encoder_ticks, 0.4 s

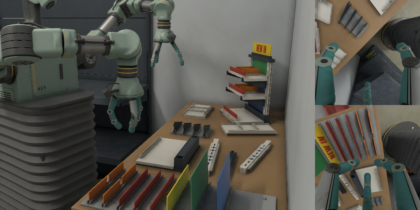R joints 107 15 -101 82 -105 104 61, 531 -42 950, -1 -1 -100, -87 49 1, 40, tips 0 -30 147, 23 13 147, -23 13 147. L joints 8 128 -1 111 -84 101 -105, 318 452 1073, 0 0 -100, 0 -100 0, 142, tips 0 82 147, 71 -41 147, -71 -41 147. Torso joints 272. Base. Camera 1156 -750 1260, -57 78 -25, 81 59 0
3269,2217,896,2983,853,3235,2746,40,0,-30,147,23,13,147,-23,13,147,2135,3499,2041,3313,1095,3201,853,142,0,82,147,71,-41,147,-71,-41,147,272,0,0,2048

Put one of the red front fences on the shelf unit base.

3219,2229,858,2938,848,3172,2488,12,0,-21,144,13,8,143,-13,8,143,2135,3499,2041,3313,1095,3201,852,142,0,82,147,71,-41,147,-71,-41,147,272,0,0,2048
